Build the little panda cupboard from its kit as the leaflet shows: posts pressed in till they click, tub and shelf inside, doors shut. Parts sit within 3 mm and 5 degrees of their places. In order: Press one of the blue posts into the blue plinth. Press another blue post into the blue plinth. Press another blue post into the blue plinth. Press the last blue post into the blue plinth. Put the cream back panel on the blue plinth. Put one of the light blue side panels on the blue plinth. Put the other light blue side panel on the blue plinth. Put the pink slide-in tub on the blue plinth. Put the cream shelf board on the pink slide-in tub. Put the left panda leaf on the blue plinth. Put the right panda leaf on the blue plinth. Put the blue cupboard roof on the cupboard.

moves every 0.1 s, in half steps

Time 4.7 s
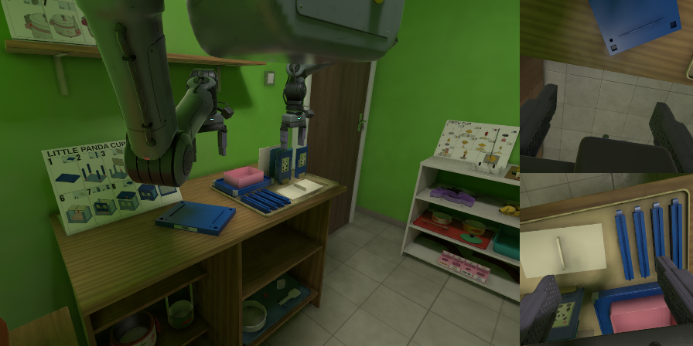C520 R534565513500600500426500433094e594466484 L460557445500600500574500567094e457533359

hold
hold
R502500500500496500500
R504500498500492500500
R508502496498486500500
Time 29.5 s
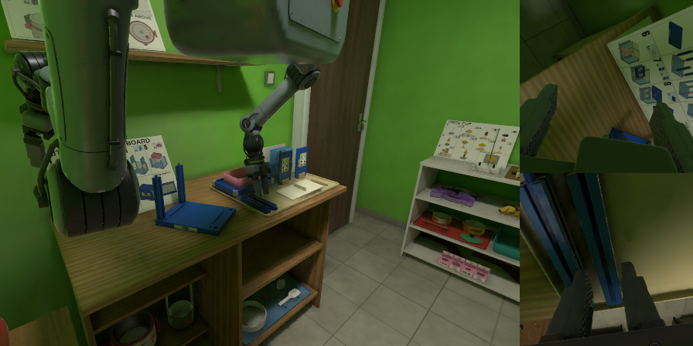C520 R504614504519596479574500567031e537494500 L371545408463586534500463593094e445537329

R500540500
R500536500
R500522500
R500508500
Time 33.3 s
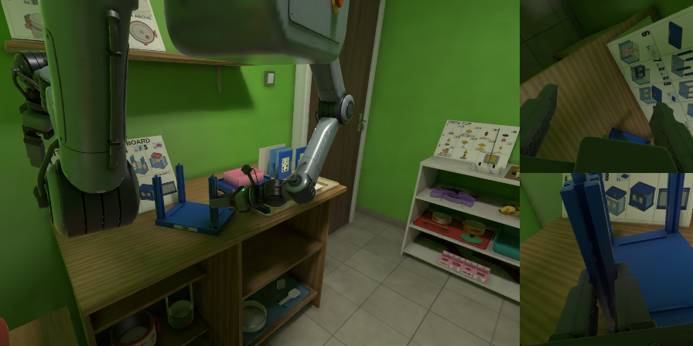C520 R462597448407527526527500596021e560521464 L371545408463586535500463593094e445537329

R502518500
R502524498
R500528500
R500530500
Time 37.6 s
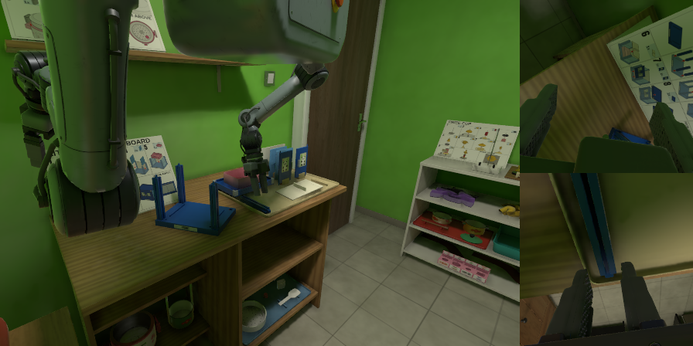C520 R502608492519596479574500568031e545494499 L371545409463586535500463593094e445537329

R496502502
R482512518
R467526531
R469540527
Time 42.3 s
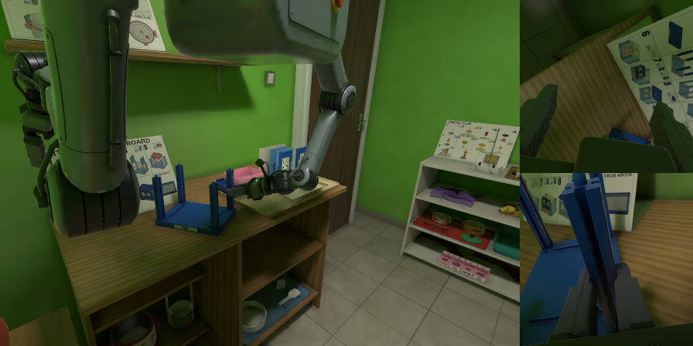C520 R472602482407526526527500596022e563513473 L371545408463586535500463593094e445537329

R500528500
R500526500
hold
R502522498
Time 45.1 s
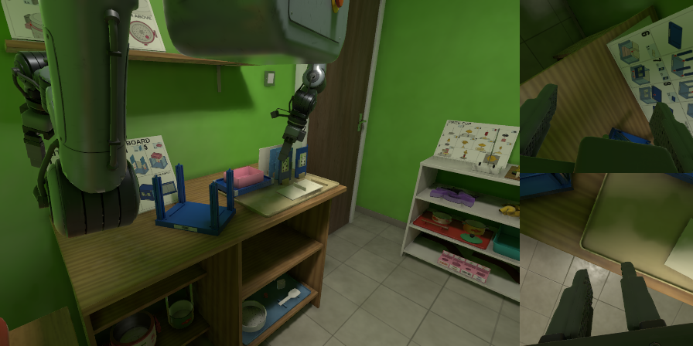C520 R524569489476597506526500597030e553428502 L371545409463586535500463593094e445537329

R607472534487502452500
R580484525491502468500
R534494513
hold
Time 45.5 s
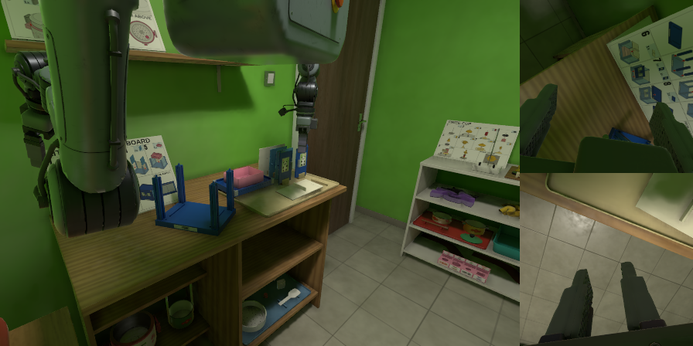C520 R541564494499600500527500596030e546419501 L371545409463586535500463593094e445537329

hold
hold
hold
R500500500
R500490500e506490498 L500490500e500488502
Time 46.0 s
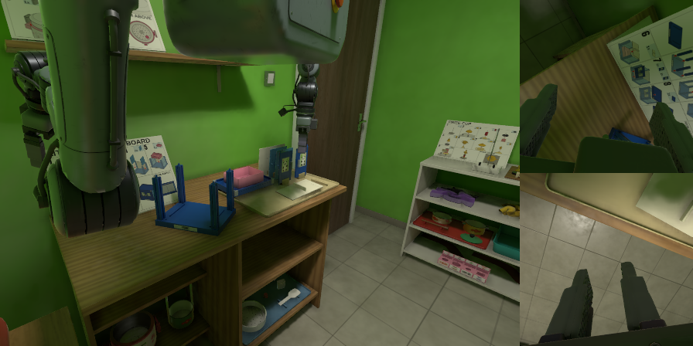C520 R541564494499600500527500596030e546419501 L371545408463586534500463593094e445537329

R500474500e506474498 L500474500e500472502
R500460500e502460498 L500458500e498460500
R500450500e498450496 L500450500e494458502
R500454500e498452498 L500454500e496460502
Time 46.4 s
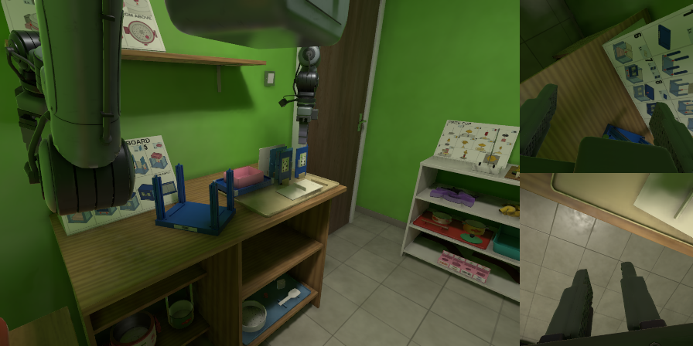C520 R540554494499600500527500596030e547410500 L371535408463586535500463593094e445529329

R500460500e498460500 L500460500e498460502
R500460500e500460500 L500462500e500460500
R500462500e500462500 L500462500e502460500
R500472500e504474504 L500472500e506462500
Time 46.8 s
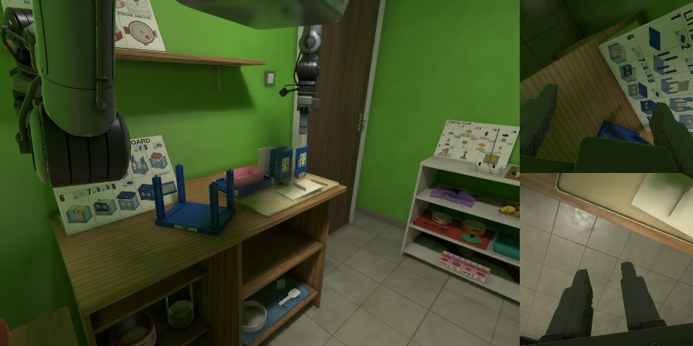C520 R541546494499600500527500596030e546401500 L371526408463586535500463593094e444520329

Re506490504 L500488500e506476500
Le504494500
hold
hold
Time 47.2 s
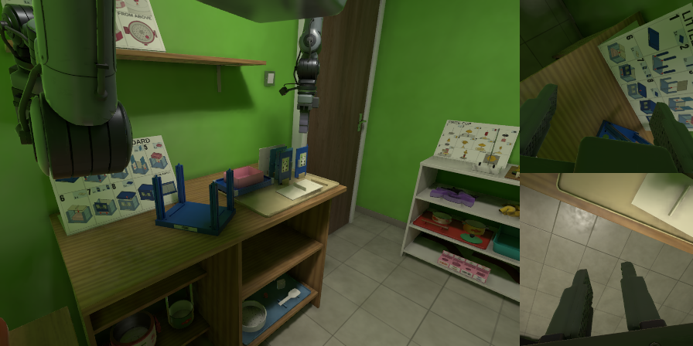C520 R540545494499600500527500596030e547400501 L371526408463586534500463593094e445518329

hold
hold
B496497506
B490491517
B483483528
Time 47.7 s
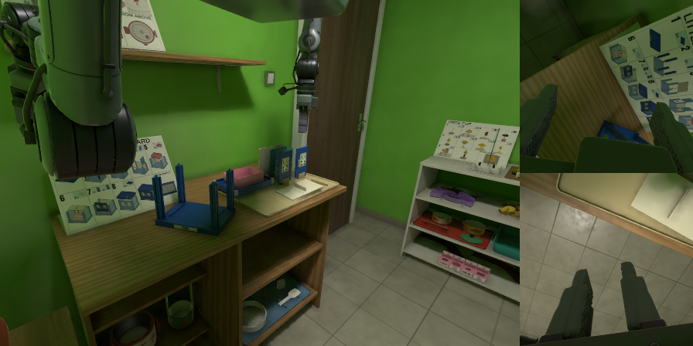C520 R540545495499600500525500597030e547400502 L372526407462586534498463593094e449518328

B477477539
B471472549
B467467558
B463462565
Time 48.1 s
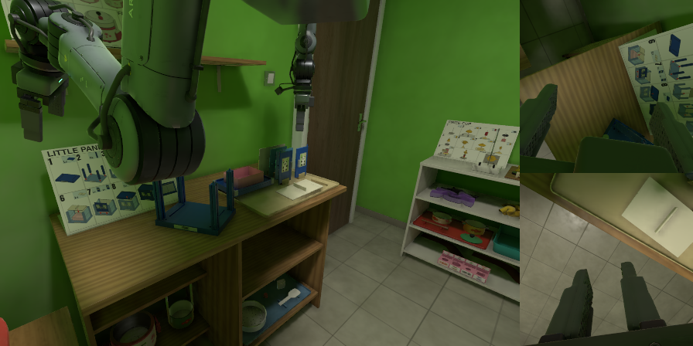C520 R537545504499600500510501600030e543400512 L385526391458586528484463591094e472518326

B461459570
B459457573
B458456575
B458456575
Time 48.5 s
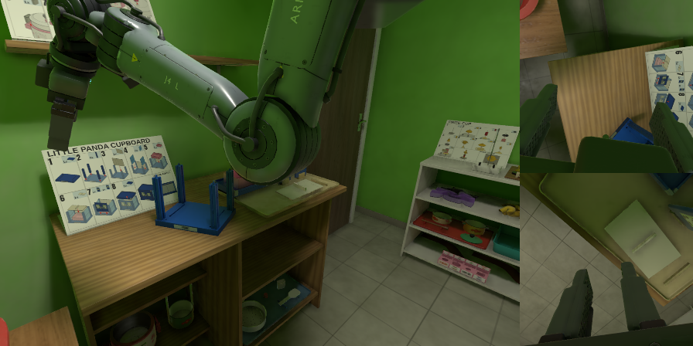C520 R532545516499600499490500600030e535400526 L405526375453586519466463586094e508518329

B460457572
B462460568
B465464563
B469468555
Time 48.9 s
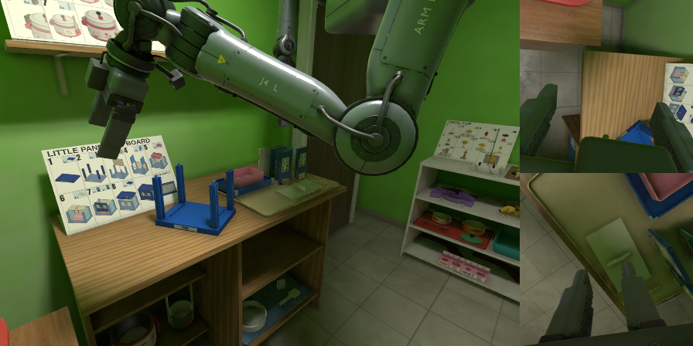C520 R522545528500600499466500594030e524400537 L434526361450586507446463576094e540518339

B473473546
B479479536
B486486526
B492493514
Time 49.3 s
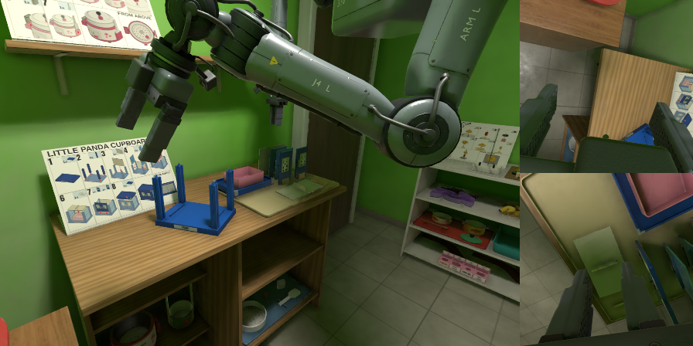C520 R517545534500600499455500589030e517400543 L448526357449586501438463569094e556518347

hold
hold
hold
hold
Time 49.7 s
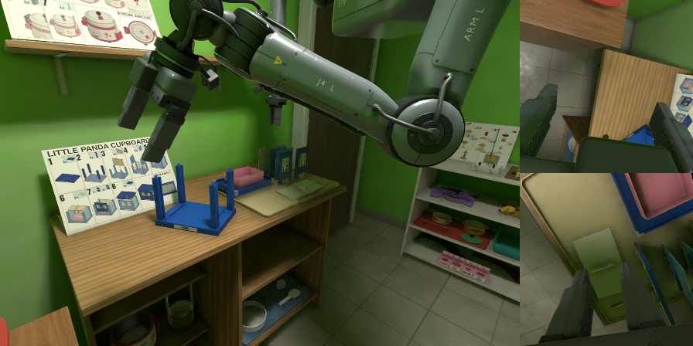C520 R516545533500600499455500589030e517400543 L449526356449586501437463568094e557518347

hold
R499500532504522504500
R499502562506544508500
R501506566508554512500
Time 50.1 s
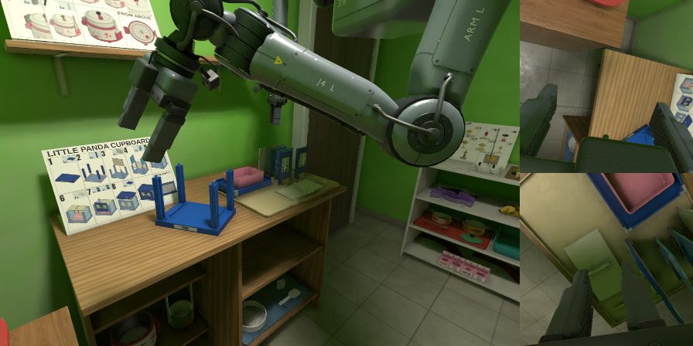C520 R516546542496600503476496597030e518400543 L449526356449586501437463568094e557518347

R499512556510560516500
R497516550510560518500
R497516548508558520500
R499516548506558522500
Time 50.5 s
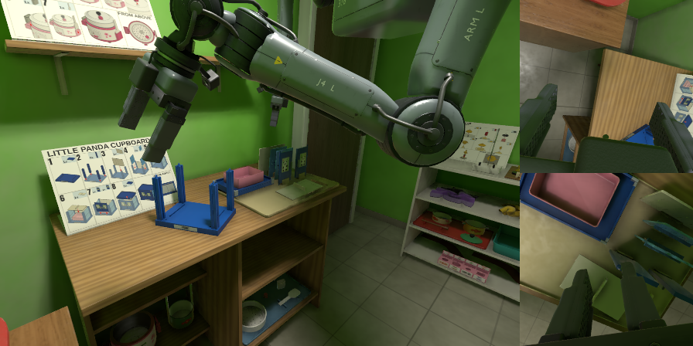C520 R516549554485598514523490597030e523404547 L449526356449586501437463568094e557518348

R499516546506558522496
R497516546502558522500
R497516544498558524500
R499516542496558522500
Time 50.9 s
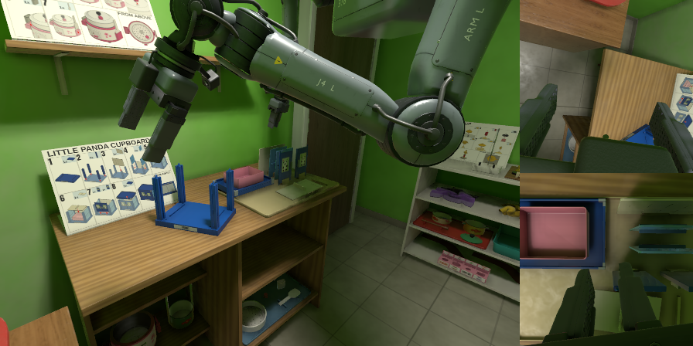C520 R515553564477595523564498576026e527410551 L449526356449586501437463568094e557518348

R501518540492558520500
R499518542488558518500
R501518542486558516500
R501520538484558514500
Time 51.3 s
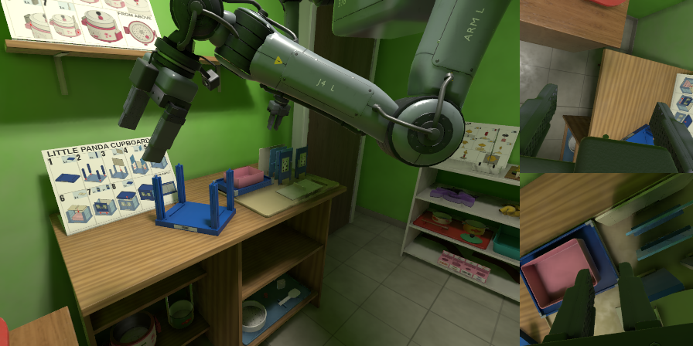C520 R515557573475594524591514540026e529415553 L449526356449586501437463568094e557518348

R503522538480558510500
R503522538478558506500
R503522538478558502500
R503524536476558500500
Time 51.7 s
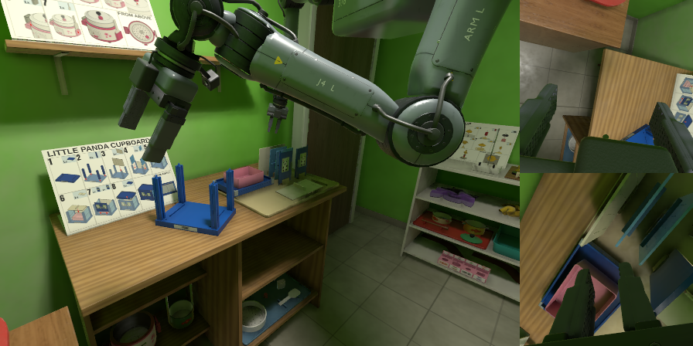C520 R516562581481597518598520493026e531420554 L449526356449586501437463568094e557518347

R505526534476558498500
R505528536478560494500
R503530536480560492500
R503536534484560492500
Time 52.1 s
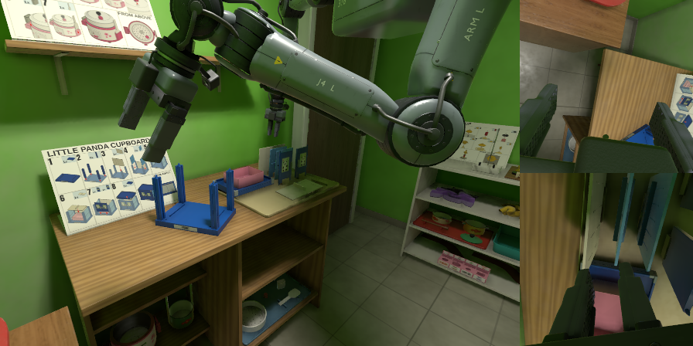C520 R517569590491599508584511447026e532428555 L449526356449586501437463568094e557518347

R505542532486556492500
R504554524490540494500
R502558516496522496500
R500538506
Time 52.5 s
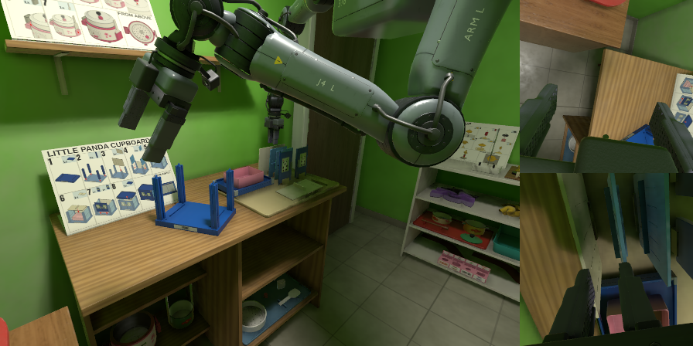C520 R518580594497600503568504427026e532443555 L449526356449586500437463568094e557518347

R500512502500502500500
hold
hold
R504502524502498500500
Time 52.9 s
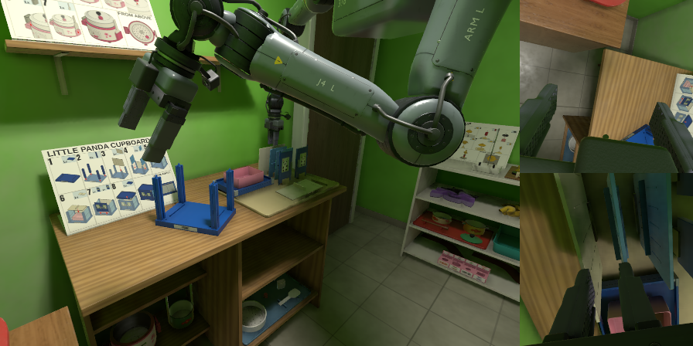C520 R518581594497600503567504426026e532444555 L449526356449586500437463568094e557518347

R505508550
R505520544
R504534526
R502544512
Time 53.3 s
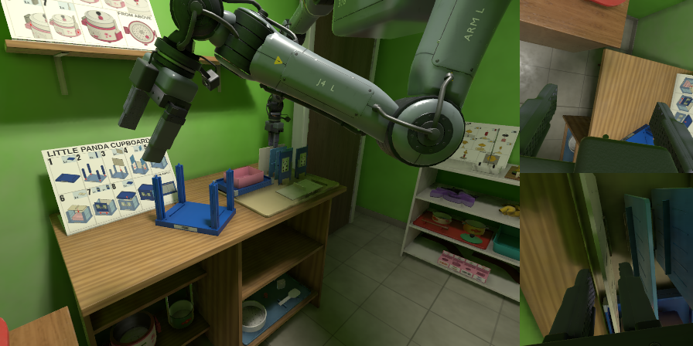C520 R519587603497600503568504427026e533454553 L449526356449586501437463568094e557518347

R500548504
R498548502
R496544502
R498528500
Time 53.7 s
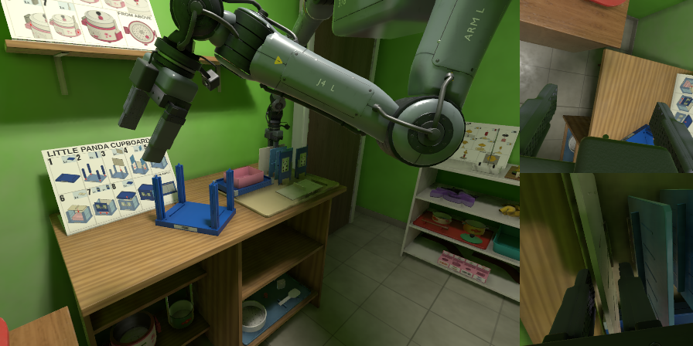C520 R519596604497600503568504427026e533469549 L449526356449586500437463568094e557518347

hold
hold
R500500502500500500474
hold
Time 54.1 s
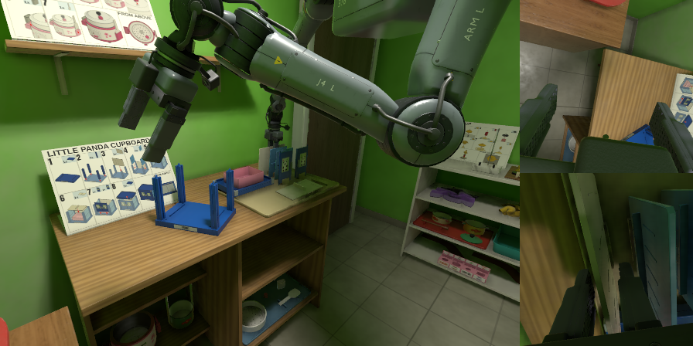C520 R519597604497600503568504427026e534471548 L449526356449586500437463568094e557518347

hold
hold
hold
hold
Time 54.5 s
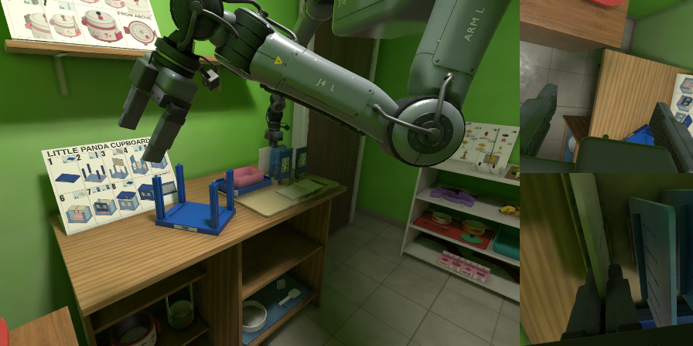C520 R519597604497600503568505427008e534471548 L449526356449586501437463568094e557518347

hold
hold
R500472498
R498444496502498500500
R488426486506492504500
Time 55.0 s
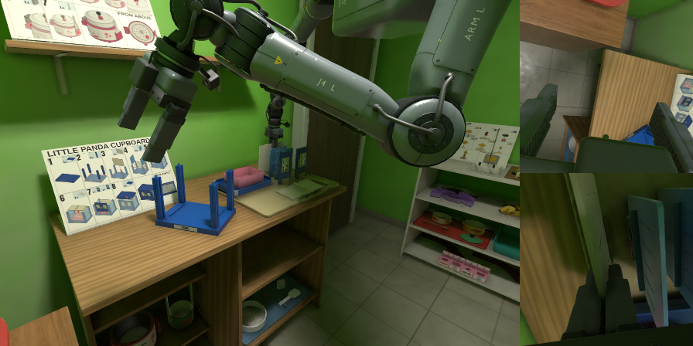C520 R518591604497600505568506427008e533461551 L449526356449586501437463568094e557518347

R477424466510486510500
R463432447518476514500
R449442433528464519500
R443450421532456517500
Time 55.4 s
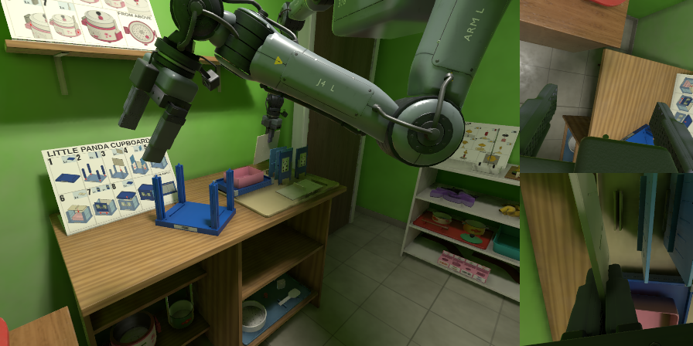C520 R510576593484597518579524444008e532437556 L449526356449586501437463568094e557518347

R442454415530454511500
R440458413522452502500
R440462409516448492500
R442466407514446486500
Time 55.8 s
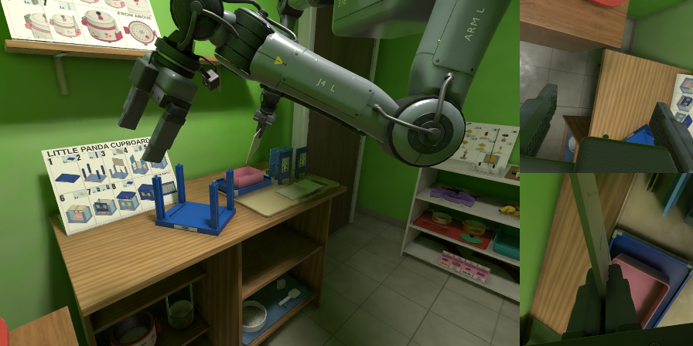C520 R497566573473592527593532483008e531426555 L449526356449586500437463568094e557518347

R442468405512446484500
R440470405512446482500
R440470407514446482500
R440472405514446484500
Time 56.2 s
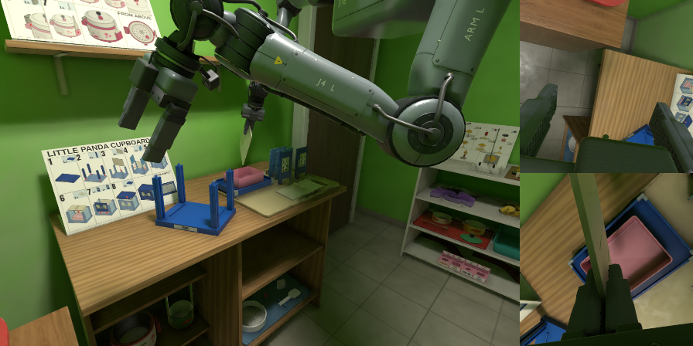C520 R484559552474593526595519526008e530425555 L449526356449586500437463568094e557518347

R442474403514446484500
R440474405514446484500
R440474405514446484500
R440474403512448482500
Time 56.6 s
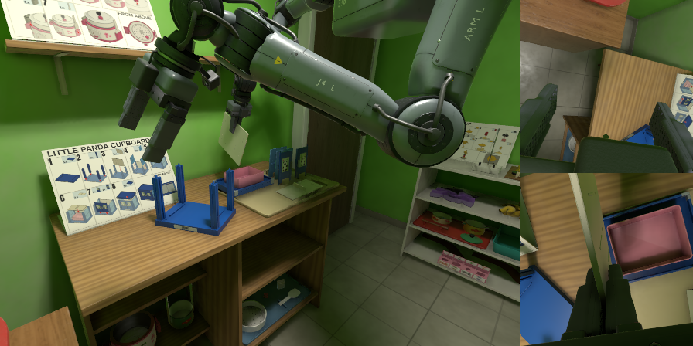C520 R470553530475593525576503565008e527437554 L449526356449586500437463568094e557518347

R440476403508450480500
R444480405498452476500e453594467
R448484405489454470500e441580457
R450486403481458468500e427560449
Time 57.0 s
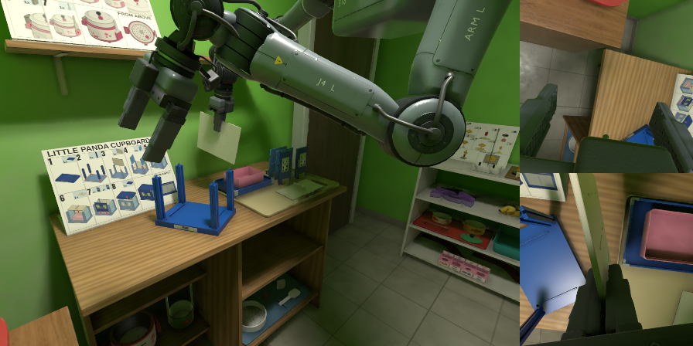C520 R457548509484597516546493589008e517458547 L449526356449586500437463568094e557517347

R452490401477462470500e419538445
R458500417480474478500e429520449
R465514439488490490500e447508459
R481516468e470502477
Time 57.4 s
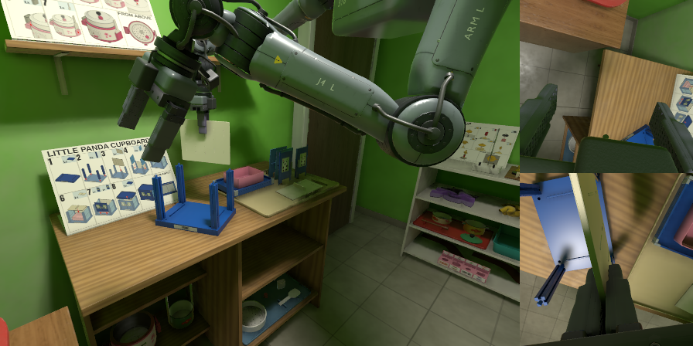C520 R448548490499600500527500596008e501463536 L449526356449586500437463568094e557517347

R494508490
hold
hold
R500498500500500498500
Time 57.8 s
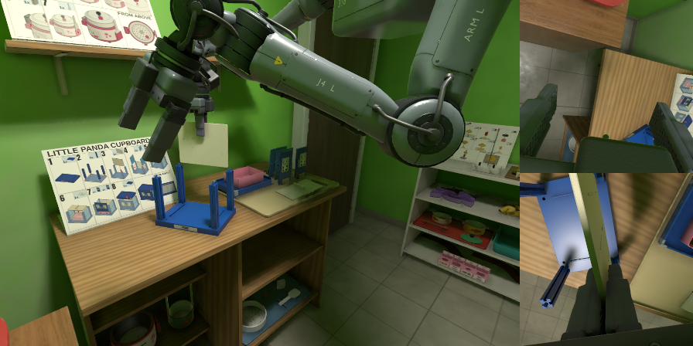C520 R447549489499600500527500596008e500463536 L449526356449586500437463568094e557518347

hold
hold
hold
R500504502
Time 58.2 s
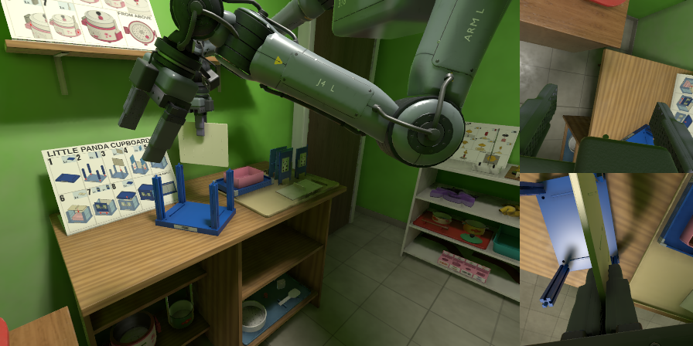C520 R447549489500600500527500596008e500463535 L449526356449586500437463568094e557518347

R498508502
R498510502e496492500
R500510500e496488502
R500508502500502502500e498492502
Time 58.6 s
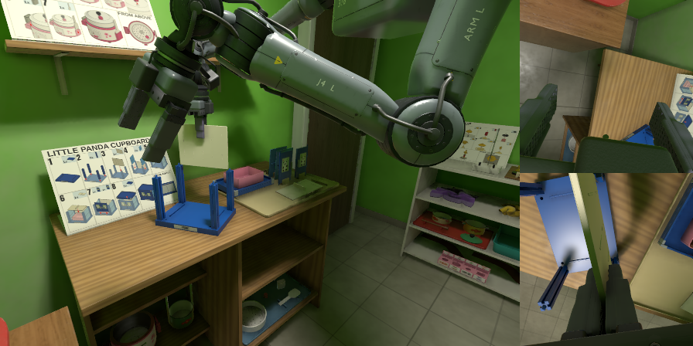C520 R447551489500600500527500596008e499462535 L449526356449586500437463568094e557518347

R500508500e498496500
R500508500500500500500e496496498
R500508500e496496498
R500510500e496498498
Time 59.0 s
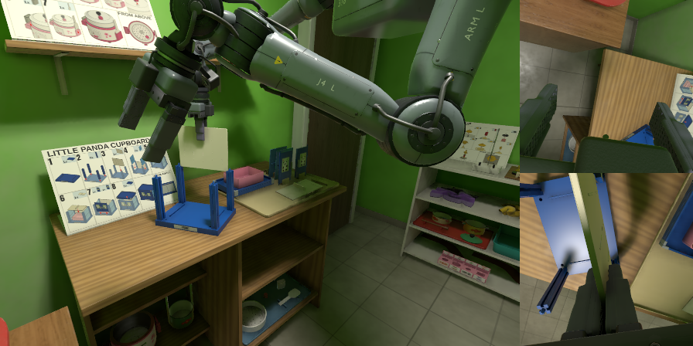C520 R447553489499600500527500596008e499461535 L449526356449586500437463568094e557517347

R500510500
hold
hold
R500534500
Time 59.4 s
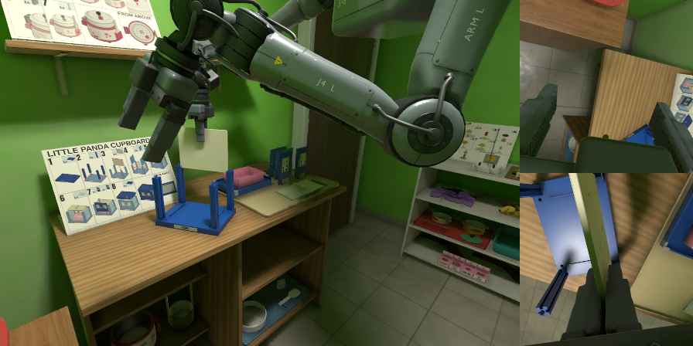C520 R447555489499600500527500596008e499462535 L449526356449586501437463568094e557518347

R500570500
R502582500
R500580500
R500580500
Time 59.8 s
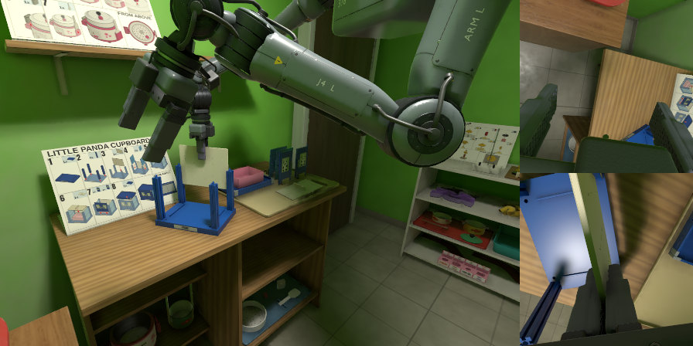C520 R447574489500600500527500596008e498469531 L449526356449586500437463568094e557518347

R500580500
R500578500
R500574500
R500554500
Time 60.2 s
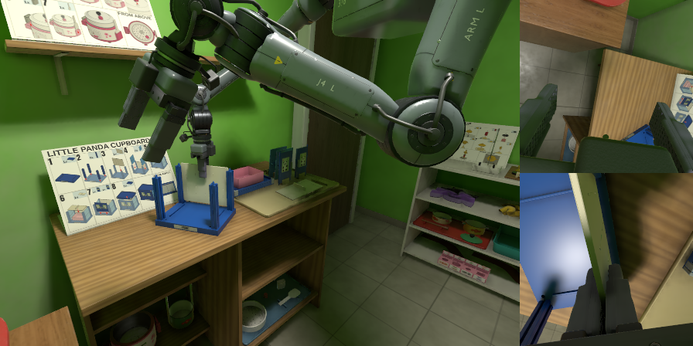C520 R447589489500600500527500596008e497477524 L449526356449586500437463568094e557518347

R500528500
R500510500
hold
hold
R500500500
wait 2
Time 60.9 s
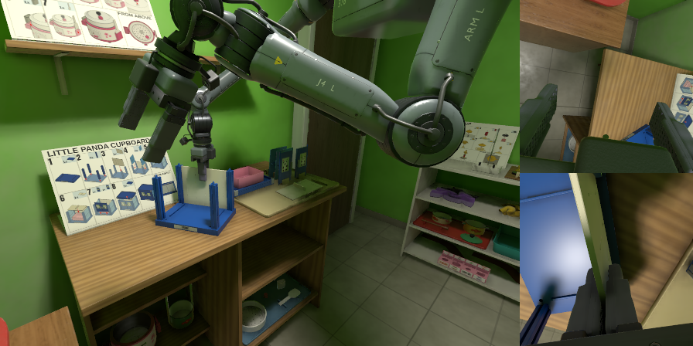C520 R447592489500600500527500596008e497479522 L449526356449586501437463568094e557518347

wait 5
R500500500500500500518
hold
hold
hold
hold
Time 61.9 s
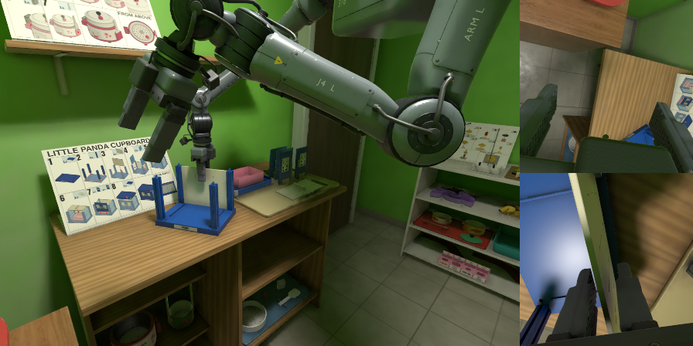C520 R447592489500600500527500596026e497479522 L449526356449586500437463568094e557518347

hold
hold
hold
hold
R500460500
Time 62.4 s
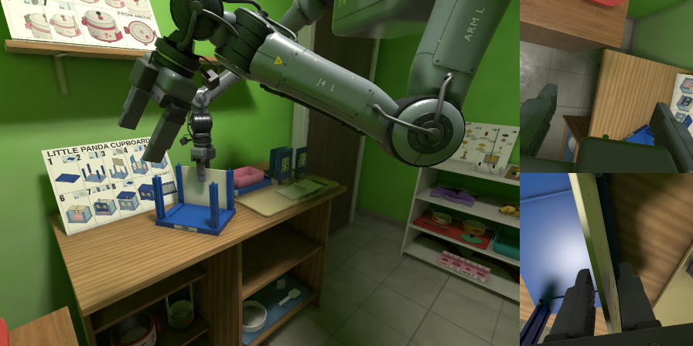C520 R447592489500600500527500596026e497479522 L449526356449586501437463568094e557518347

R502422502
R508410518500502500500
R523422532500508500500
R545446561498526500500
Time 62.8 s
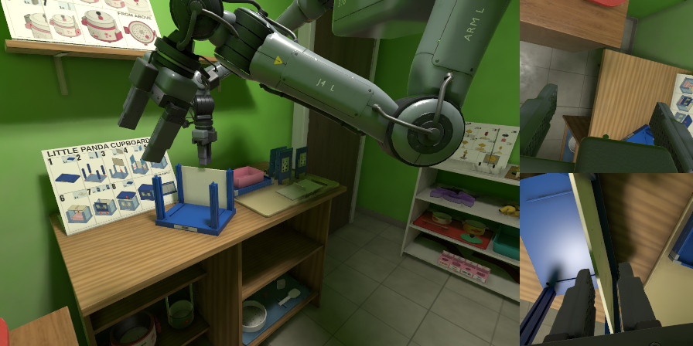C520 R448577492499600500529500596026e501469533 L449526356449586501437463568094e557518348

R564472587498546500500
R572486597498556500500
R572494595498560500500
R568496593498562500500
